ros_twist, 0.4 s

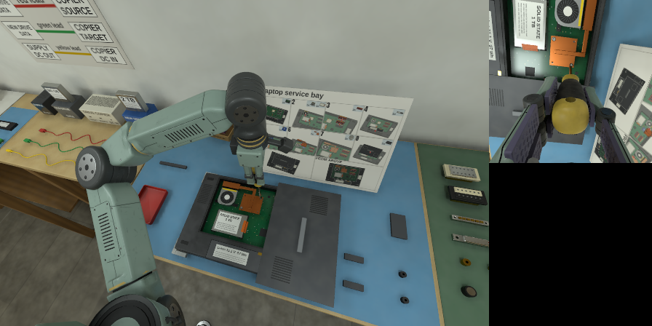R 617 -117 1064, 1 0 -100, 99 12 1, 31. Base. Camera 342 -226 1562, 50 25 -83, 28 -95 -12

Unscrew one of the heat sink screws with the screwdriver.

twist: {linear: {x: 0.005, y: 0.000, z: 0.001}, angular: {x: 0.01, y: 0.01, z: -2.16}}
gripper: {position: 0.000}
cmd_vel: {linear: {x: 0.000, y: 0.000}, angular: {z: 0.000}}
